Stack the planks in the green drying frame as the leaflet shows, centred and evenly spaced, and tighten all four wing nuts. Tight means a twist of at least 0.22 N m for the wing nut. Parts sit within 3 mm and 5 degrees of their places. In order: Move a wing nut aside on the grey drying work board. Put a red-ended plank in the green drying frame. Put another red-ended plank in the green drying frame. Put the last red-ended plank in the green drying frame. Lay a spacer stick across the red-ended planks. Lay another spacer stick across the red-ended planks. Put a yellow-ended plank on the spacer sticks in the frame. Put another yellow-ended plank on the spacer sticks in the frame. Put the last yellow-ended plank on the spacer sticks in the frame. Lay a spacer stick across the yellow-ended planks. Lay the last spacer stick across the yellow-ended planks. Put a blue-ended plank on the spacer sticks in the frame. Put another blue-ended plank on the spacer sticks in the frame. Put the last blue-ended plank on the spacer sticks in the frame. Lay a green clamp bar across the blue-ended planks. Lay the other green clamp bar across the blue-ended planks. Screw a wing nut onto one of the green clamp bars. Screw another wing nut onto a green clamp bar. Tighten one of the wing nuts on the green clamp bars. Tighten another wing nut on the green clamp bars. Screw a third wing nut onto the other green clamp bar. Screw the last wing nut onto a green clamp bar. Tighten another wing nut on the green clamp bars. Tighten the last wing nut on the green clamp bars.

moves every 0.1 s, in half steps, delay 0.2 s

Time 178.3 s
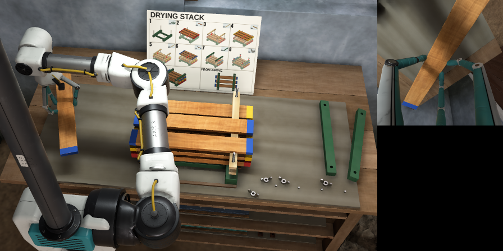C554 R390789484500600501403500475049t500454699i518515697m482515697e472719446

R633474498498456498500e619494484
R634482496500456498500e620500478
R635486498500458500500
R634492496500458498500
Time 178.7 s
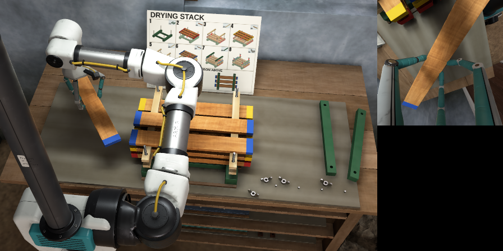C554 R414783484499600501413500450049t500454699i518515697m482515697e495716444

R634496496498458498500
R633498498498456498500e603514457
R633496498498456498500e601514451
R634496496500456498500e598514446
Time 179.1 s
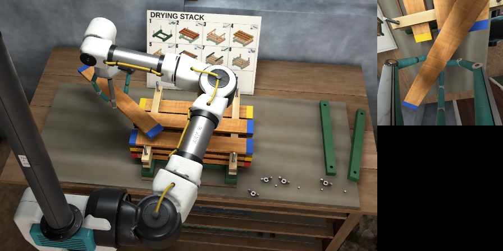C554 R438782484499600501429500429049t500454699i518515697m482515697e516718439

R634498496500456498500t500541490m502473494e592516444
R635498498500456498500e589512437
R635500498500456498500e581512436
R634502496500458500500
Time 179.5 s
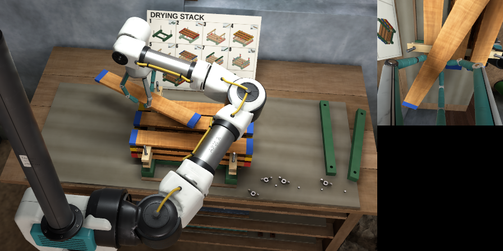C554 R463782483499600500451500413049t500454699i518515697m482515697e534720429

R630506495500458500500
R624508496500460498500
R607510498500466498500
R587512498500476498500
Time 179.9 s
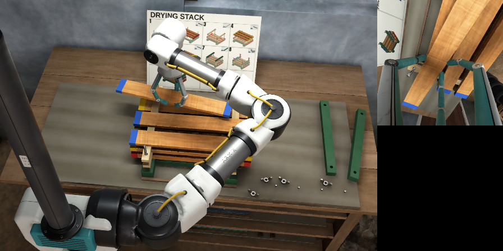C554 R487783483498600500475500403049t500454699i518515697m482515697e548723418

R563518498500486498500
R536520499e517508480
R516516498
R502508498
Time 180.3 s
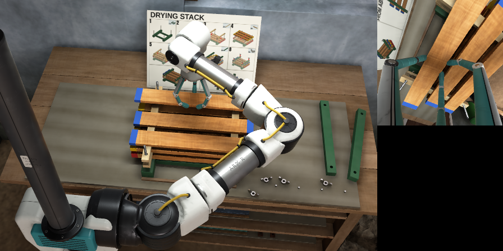C554 R502787483499600500490500401049t500454699i518515697m482515697e555726410

R498500498
hold
hold
hold
hold
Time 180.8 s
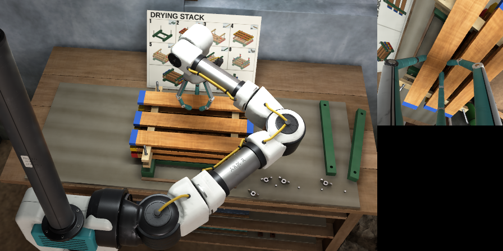C554 R504789483500600500490500401049t500454699i518515697m482515697e556727408

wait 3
R496496497
hold
hold
R494502497
R494508497
R495512495
R497512496i498473495m501473496
R499510496
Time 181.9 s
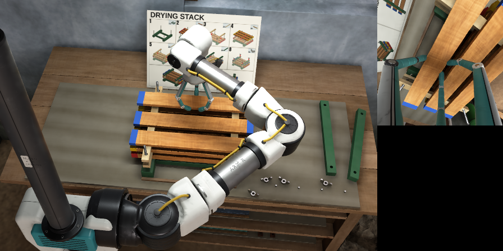C554 R503790483500600500490500401049t500454699i518515697m482515697e556727409

R498506498
hold
hold
Rt500521497i497490498m504490498
